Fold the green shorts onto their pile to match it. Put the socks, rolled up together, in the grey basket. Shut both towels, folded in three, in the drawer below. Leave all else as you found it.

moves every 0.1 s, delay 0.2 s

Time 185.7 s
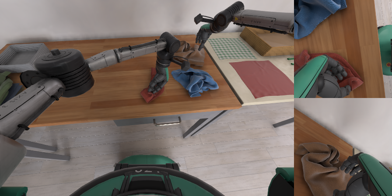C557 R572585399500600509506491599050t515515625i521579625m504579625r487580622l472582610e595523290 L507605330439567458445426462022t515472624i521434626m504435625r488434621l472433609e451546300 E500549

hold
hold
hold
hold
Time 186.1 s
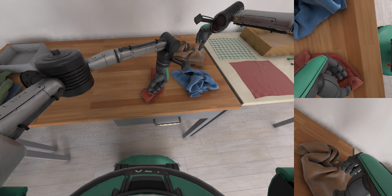C557 R572585399500600509506491599050t515515625i521579625m504579625r487580622l472582610e595523290 L507605330439567458445426462022t515472624i521435626m504435625r488434621l472433609e451546300 E500549

hold
L504498503501500500500
L509496506501500499500
L513494508501500498500
L512493508502500497500t500502500i500498500m500498500r500498500l500497500e510492500
L507489504505500493500i500497500m500497500r500497500
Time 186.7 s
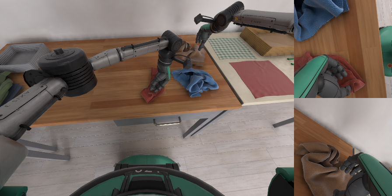C557 R572585399500600509506491599050t515515625i521579625m504579625r487580622l472582610e595523290 L509604332439568458444426462022t515472624i521435626m504435625r488434621l472433609e453545300 E500549

L501485500508500489500i500498500m500498500r500498500
L496483498510500486500t500505500i500496500m500496500r500495500l500496500
L494483497510500486500t500502500i500498500m500498500r500498500l500498500
L494486496509500486500t500506500i500494500m500494500r500494500l500494500
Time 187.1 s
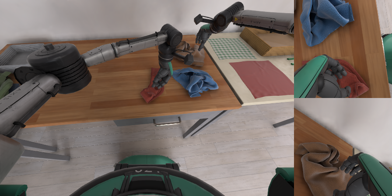C557 R572585399500600509506491599050t515515625i521579625m504579625r487580622l472582610e595523290 L512599334448578465436437456027t515474624i521432626m504432625r488432622l472430609e450543300 E500549

L494491495509500486500t500502500i500498500m500498500r500499500l500498500
L493495495509500486500t500505500i500495500m500495500r500495500l501495500
L491498495509500486500t500502500i500499500m500499500r500499500l501499500
L490499494509500486500t500504500i500497500m500497500r500496500l500496500
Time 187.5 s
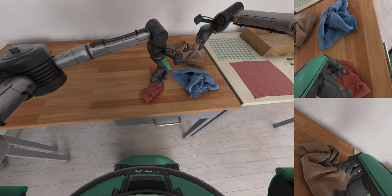C557 R572585399500600509506491599050t515515625i521579625m504579625r487580622l472582610e595523290 L510595332468593479424462447037t515479624i521427626m504427625r488427622l472425609e428545298 E500549

L490501492509500487500t500502500r500499500l500498500
L489501492509500487500t500503500i500497500m500497500r500497500l500497500
L487501492509500486500e463507479
L486502491509501486500t500502500i500498500m500498500r500498500l500498500
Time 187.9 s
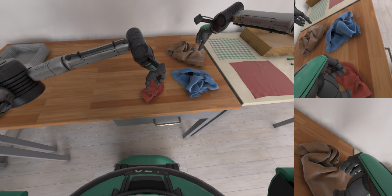C557 R572585399500600509506491599050t515515625i521579625m504579625r487580622l472582610e595523290 L507594330485599491419483444043t515482624i521424626m504424626r488424622l472422609e417549293 E500549

L485503490509501486500t500502500r500498500
L486503490508500488500i500498500m500498500l500498500
L488503491507500490500t500502500r500498500
L491503494505500492500r500499500
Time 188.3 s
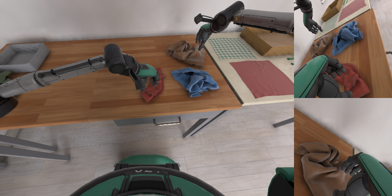C557 R572585399500600509506491599050t515515625i521579625m504579625r487580622l472582610e595523290 L502595327506600505418508444047t514484624i521422626m504422626r487421622l472419609e401552283 E500549

L493503496503500494500
L496501497502500497500
hold
hold
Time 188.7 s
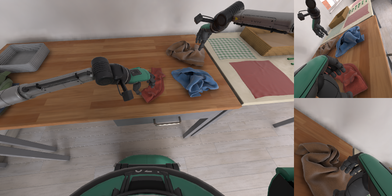C557 R572585399500600509506491599050t515515625i521579625m504579625r487580622l472582610e595523290 L499596325517598512419521445050t514486624i521421626m504421626r487420622l473418609e392554273 E500549

hold
L500503500t501497500i500502500m500501500r500502500l500502500
L501506500499501500500t501492499i500505499m500502499r500507500l500507500
L501510500t500495500i500506500m500505500r500505500l500503500
L501512500499501501500t500496500i500506500m500505500r500505500l500504500
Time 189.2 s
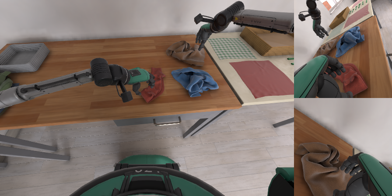C557 R572585399500600509506491599050t515515625i521579625m504579625r487580622l472582610e595523290 L499597324517598512419521445048t515484624i521422626m504421626r487421622l473419609e392554273 E500549

L501515500499501501500t500498500i500505500m500505500r500505500l500504500
L501516500t500497501i500504500m500505500l500504500
L500516500t500497500m500505500l500504500
L499514499t500497500
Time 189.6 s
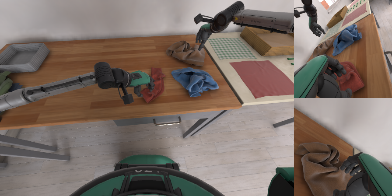C557 R572585399500600509506491599050t515515625i521579625m504579625r487580622l472582610e595523290 L499602325516598510418519446036t515479624i521429626m504427625r487429622l472426610e393556273 E500549

L499510499t500496499i500504499r500506500l500507500
L499507500t500499500i500501500r500501500l500501500
L500503500r500499500
Li500498500
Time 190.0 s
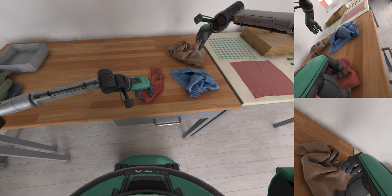C557 R572585399500600509506491599050t515515625i521579625m504579625r487580622l472582610e595523290 L499607324516598510418519446029t515476624i521432625m504431625r487431622l472430610e394558273 E500549

hold
Ll500499500
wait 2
L500500500
L500501500
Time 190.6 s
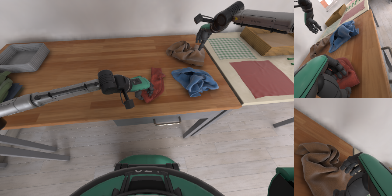C557 R572585399500600509506491599050t515515625i521579625m504579625r487580622l472582610e595523290 L499608324516598510418519446030t515476624i521431625m504431625r487430622l472429610e394558273 E500549

L500502500
L500502500
L501502500
L501502500
hold
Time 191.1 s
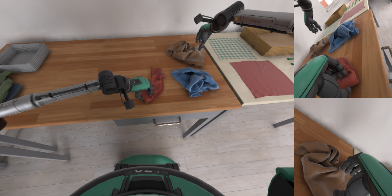C557 R572585399500600509506491599050t515515625i521579625m504579625r487580622l472582610e595523290 L499609325516598510418519446030t515476624i521431625m504431625r487430622l472429610e394559273 E500549

L500501500
hold
L500501500
L500501500
L500501500
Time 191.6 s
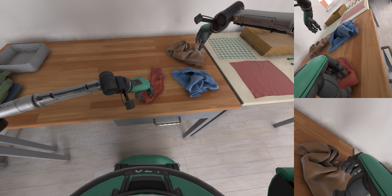C557 R572585399500600509506491599050t515515625i521579625m504579625r487580622l472582610e595523290 L499610325516598510418519446029t515476624i521431625m504431625r487430622l472429610e394559273 E500549

L500501500
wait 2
Lm500499500
L500501500
Lt500498500i500502500m500501500r500502500l500502500
L501501500501501499500t500496499i500501500m500501500r500505500l500505500
L501502500501501498500t501489498i500504500m500503500r500505500
L500501500502500497500t501484496i500507498m500504499r500504500l500504500
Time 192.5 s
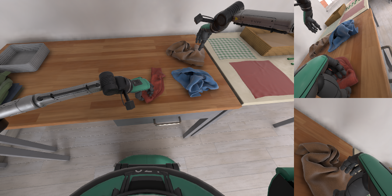C557 R572584399500600509506491599050t515515625i521579625m504579625r487580622l472582610e595523290 L499610325516598510418519446029t515475624i521431625m504431625r487431622l472429610e394559273 E500549

L500501500502500497500t501485496i500507498m500504499r500503500
L501501500502500497500t501490497i500507498m500504499r500503500l500503500
L501501501502500497500
L501501500502500496500t500496499m500503500r500502500l500502500
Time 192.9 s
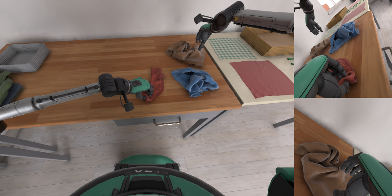C557 R572585399500600509506491599050t515515625i521579625m504579625r487580622l472582610e595523290 L500610325520597513419524447010t516461621i521437624m504435624r487436622l472434610e393560271 E500549

L500501500502500496500t500495499i500505499m500503500r500502500l500502500
L500501500502500497500
L501502500502500497500t501494498i500505499m500503499r500502500l500502500
L501501500502500497500i500506499m500504499r500502500l500502500
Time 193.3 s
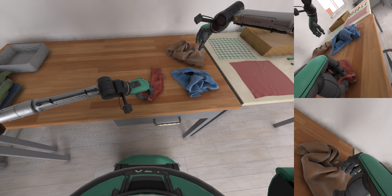C557 R572584399500600509506491599050t515515625i521579625m504579625r487580622l472582610e595523290 L500610325526595516420531448006t516459621i521439624m504438624r487439622l472437610e392561269 E500549

L501501501502500497500t501494498r500502500
L501501501502500496500t501494498r500502500
L501501500502500496500t501493498i499506498l500501500
Lm500503499
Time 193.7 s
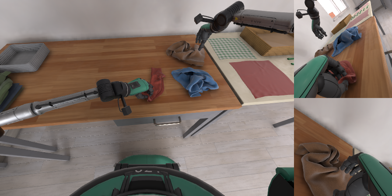C557 R572584399500600509506491599050t515515625i521579625m504579625r487580622l472582610e595523290 L501610326530594519422535449005t516459621i521439624m504439624r487441622l472439610e392562268 E500549

Lr500501500
L501501501i500507498l501501500
Lt501492497r500501500
L500502500
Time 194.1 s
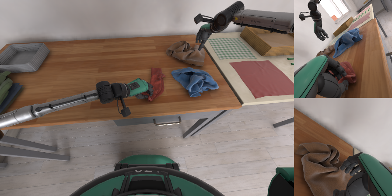C557 R572584399500600509506491599050t515515625i521579625m504579625r487580622l472582610e595523290 L501610326533592521423539450004t516459621i521440624m504440624r487442622l472440610e392563267 E500549

Lm500503499r500501500
L500501500
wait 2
L500499500499500502500l500501500
L501498500498499504500
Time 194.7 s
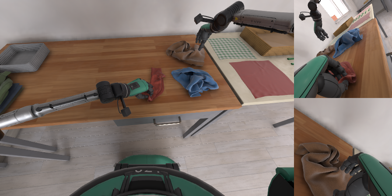C557 R572584399500600509506491599050t515515625i521579625m504579625r487580622l472582610e595523290 L501611326533592521423539450004t516459621i521440625m504440624r487443622l473441609e392563267 E500549

L502496501496499506500m501504499
L502494502494499508500
L503493503493498510500r500501500
L504492503493498511500i499507498
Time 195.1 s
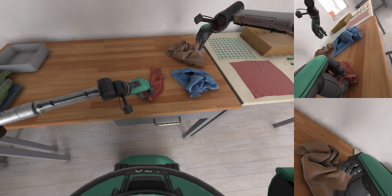C557 R572584399500600509506491599050t515515625i521579625m504579625r487580622l472582610e595523290 L501609326526595517421532447004t516459621i521440625m504440624r487443622l473442609e393562269 E500549

L504491502492498511500
L504491502492498511500t501491497
L504492503492498511500i500507498
L504493504492497511500
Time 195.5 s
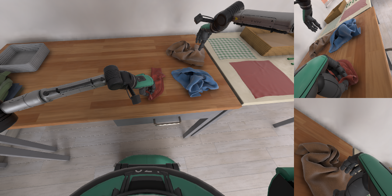C557 R572584399500600509506491599050t515515625i521579625m504579625r487580622l472582610e595523290 L502607327511599507419513443003t516459622i521440625m504441624r487444622l473442609e398560276 E500549

L504494504492495510500r500501500l500501500
L504494504492494510500m500504499
L505494504492494510500i499507498
L505494504492494509500
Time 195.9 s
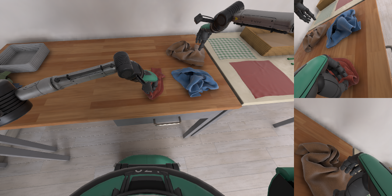C557 R572585399500600509506491599050t515515625i521579625m504579625r487580622l472582610e595523290 L503604328495600495422493438003t516459622i521441625m504441624r487444622l473442609e406557284 E500549

L505495505491494509500t501490497
L505495506491494509500i500508498r500501500
L506496506492494510500l500501500
L506497506492494510500t502489496i500508497m500504499r500502500
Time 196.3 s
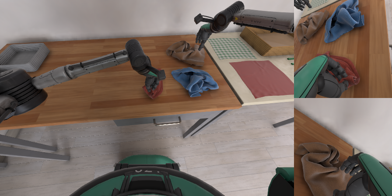C557 R572585399500600509506491599050t515515625i521579625m504579625r487580622l472582610e595523290 L505602330481596479431472433003t515459623i521441625m504442624r487445622l473443609e418553293 E500549

L506499505492494509500m500505499
L505500506491494508500t502488496i499508497l500501500
L504500506491494507500
L505501506490494507500
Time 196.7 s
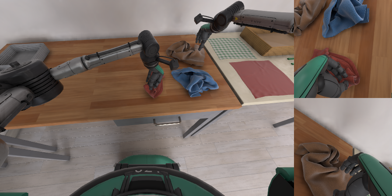C557 R572585399500600509506491599050t515515625i521579625m504579625r487580622l472582610e595523290 L506602332472590467441456432003t515460623i521442625m504442625r487446622l473444609e427551296 E500549

L505502506490493507500t502487495i500509497r500501500l500501500
L505502507490493507500m500505498
L505503507491494507500
L505504506491494507500
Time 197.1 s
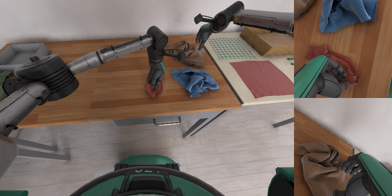C557 R572585399500600509506491599050t515515625i521579625m504579625r487580622l472582610e595523290 L508602334466579449454438436002t515460623i521442625m504443625r487447622l473445609e441549299 E500549

L505504505491494507500
L504503505492495506500e530489499
L503502504495497504500e523489499
L502501503497498503500e516491498
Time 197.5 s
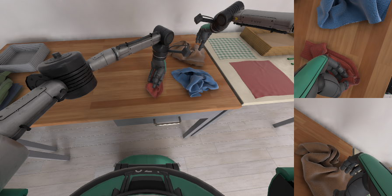C557 R572585399500600509506491599050t515515625i521579625m504579625r487580622l472582610e595523290 L510604336464567435466426442002t515460623i522442625m504443625r487447622l473445609e455546299 E500549

L501501501
L500501501500499500500
hold
hold
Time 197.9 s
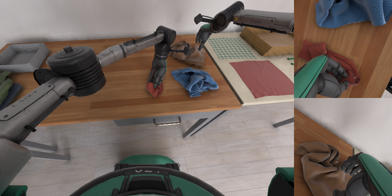C557 R572585399500600509506491599050t515515625i521579625m504579625r487580622l472582610e595523290 L511604337463564433469423444002t515460623i522442625m504443625r487447622l473445609e460544299 E500549

L500500500
L501501501
L501502502
L501502502
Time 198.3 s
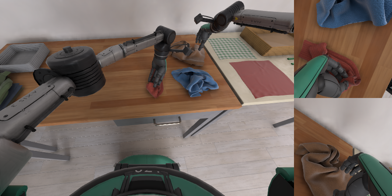C557 R572584399500600509506491599050t515515625i521579625m504579625r487580622l472582610e595523290 L511604337464564433469424443002t515460623i522442625m504443625r487447622l473445609e460544299 E500549

L502502502500501500500t501491497i499506498m500503499r500499500l500499500
L502501502t501500500i499501500m500499500r500495500l500495500
Lt500509501i500495500m500494500r501493499l499490500
L500498501t500507501i500498500m500497500r500493500l500494500
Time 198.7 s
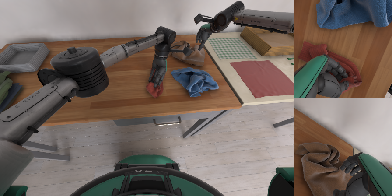C557 R572585399500600509506491599050t515515625i521579625m504579625r487580622l472582610e595523290 L512605338463564433469423444002t515460623i521442625m504443625r487447622l473445609e462544298 E500549

L500498501t500512501i500492500m500492500r500491500l500491500
Lt500507500i500495500m500495500
Lt500504500
hold
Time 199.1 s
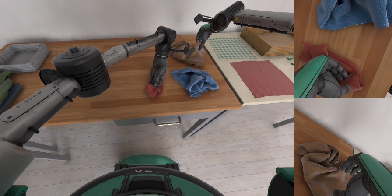C557 R572585399500600509506491599050t515515625i521579625m504579625r487580622l472582610e595523290 L512605339463564433469423444018t515470625i521437625m504437625r487437622l472435610e463543298 E500549

hold
hold
hold
hold
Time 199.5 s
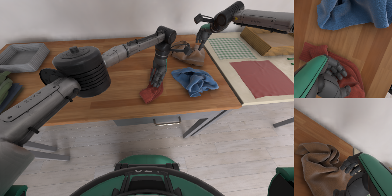C557 R572585399500600509506491599050t515515625i521579625m504579625r487580622l472582610e595523290 L512605339463564433469424444023t515472624i521434625m504434625r487434622l472432610e464543298 E500549

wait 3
L502497503502500499500
L504494507504500498500
L505491510506500497500
L505488509508500495500t500503500i500497500m500497500r500497500l500497500
L503485505511500494500
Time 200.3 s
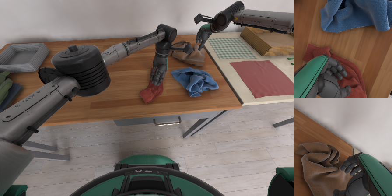C557 R572585399500600509506491599050t515515625i521579625m504579625r487580622l472582610e595523290 L513603341464568436468426441023t515472624i521434625m504434625r487434622l472432610e463543298 E500549

L499484500513500493500r500497500e458494508
L498483497514500492500t500503500i500496500m500497500r500496500l500497500
L497483496514500492500t500503500m500497500
L498485495514500492500t500505500i500495500m500495500r500495500l500495500
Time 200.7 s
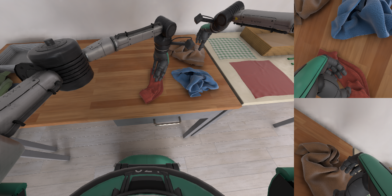C557 R572584399500600509506491599050t515515625i521579625m504579625r487580622l472582610e595523290 L514597343472582451460443428029t515475624i521431625m504431625r487431622l472429610e448540301 E500549

L498489495514500492500t500503500i500498500m500497500r500498500l500497500
L497494494513501492500t500504500i500496500m500496500r500496500l500496500
L497498494513502492500i500498500
L496500493513502492500t500504500i500496500m500496500r500496500l500496500
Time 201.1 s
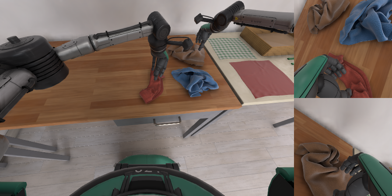C557 R572584399500600509506491599050t515515625i521579625m504579625r487580622l472582610e595523290 L513592342483594470455465418038t515480624i521427625m504426625r487426622l472424610e433540300 E500549

L496500492513503492500i500498500m500498500
L495500491513503492500t501504500i500497500m500497500r500497500l500497500
L494501490513503491500e472504489
L494501490513503491500t500503500i500497500m500497500r500497500l500497500
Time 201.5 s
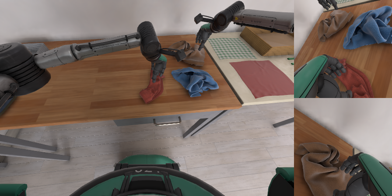C557 R572584399500600509506491599050t515515625i521579625m504579625r487580622l472582610e595522290 L512592339494599490449488415046t515483624i521423625m504423625r487422622l472420610e421542297 E500549

L494501489513503492500t500502500
L494502489512503493500t500503500i500497500m500497500r500497500l500497500
L494502490510502494500
L496501493507501495500
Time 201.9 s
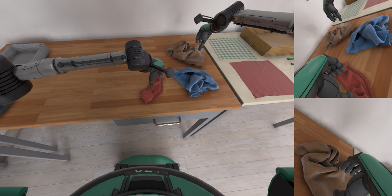C557 R572585399500600509506491599050t515515625i521579625m504579625r487580622l472582610e595523290 L510593336505600507445508417051t515486624i521420625m504420625r487420622l472417610e412544293 E500549

L497501495505501497500
L499501497503501498500
hold
hold
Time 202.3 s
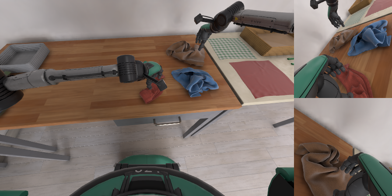C557 R572585399500600509506491599050t515515625i521579625m504579625r487580622l472582610e595523290 L509593333512598517445521419054t515488624i521419625m504418625r487418622l472416610e405548288 E500549

hold
L496500497500502501500t500499500i500501500m500501500r500501500l501501500
L493501494500505501500t500496500i500503500m500503500r500503500
L488502490500508500500i500502500m500501500l500504500
L485504488499511500500t500491499i500504500m500502500r500506500l500506500
